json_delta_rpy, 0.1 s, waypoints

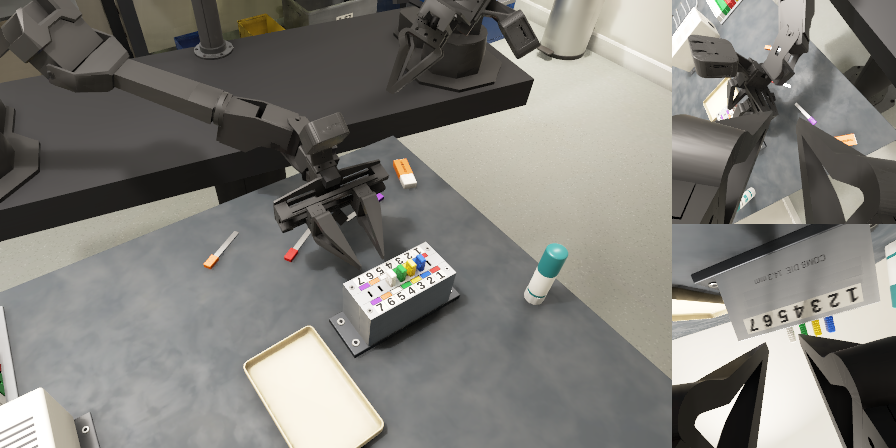R 552 42 86, 97 12 -21, -12 99 3, 30. L 401 147 203, 9 -59 -81, -69 54 -47, 24. Camera 878 -126 534, -63 25 -74, 37 93 -1

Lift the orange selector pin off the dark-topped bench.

{"right": {"position": {"x": -31.6, "y": -23.7, "z": 3.5}, "rotation": {"roll": 4.3, "pitch": 7.9, "yaw": -8.6}}, "left": {"position": {"x": 0.5, "y": -4.3, "z": 1.9}, "rotation": {"roll": 1.7, "pitch": -2.8, "yaw": -1.5}}}
